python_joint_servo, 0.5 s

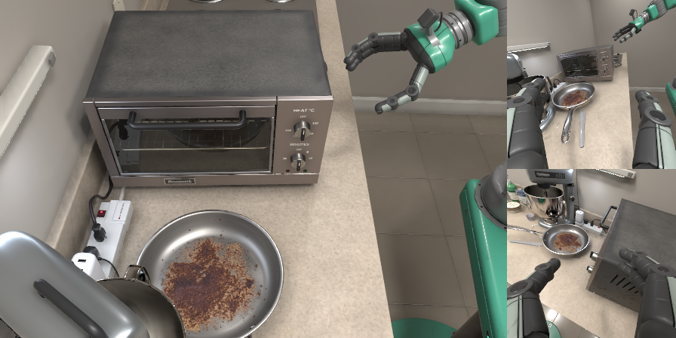R joints 20 -10 -1 36 74 14 -17, 468 -145 1214, 79 40 -46, 53 -82 21, 86, tips 0 -55 146, 12 48 147, -12 48 147. L joints 51 6 27 26 22 33 -40, 401 383 1163, 46 -88 -7, -87 -44 -22, 126, tips 0 75 145, 12 -74 147, -12 -74 147. Camera 565 481 1684, 10 -64 -76, -99 -17 1
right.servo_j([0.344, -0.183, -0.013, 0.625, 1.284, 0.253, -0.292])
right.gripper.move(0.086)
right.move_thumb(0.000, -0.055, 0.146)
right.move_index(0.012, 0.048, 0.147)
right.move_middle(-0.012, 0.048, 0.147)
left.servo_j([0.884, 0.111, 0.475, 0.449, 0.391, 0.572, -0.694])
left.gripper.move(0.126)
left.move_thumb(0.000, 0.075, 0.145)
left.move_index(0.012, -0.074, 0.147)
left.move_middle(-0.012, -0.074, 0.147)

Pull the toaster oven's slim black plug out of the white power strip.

right.servo_j([-0.110, -0.150, -0.020, 0.609, 1.447, 0.089, -0.256])
right.gripper.move(0.051)
right.move_thumb(0.000, -0.040, 0.146)
right.move_index(0.012, 0.026, 0.147)
right.move_middle(-0.012, 0.026, 0.147)
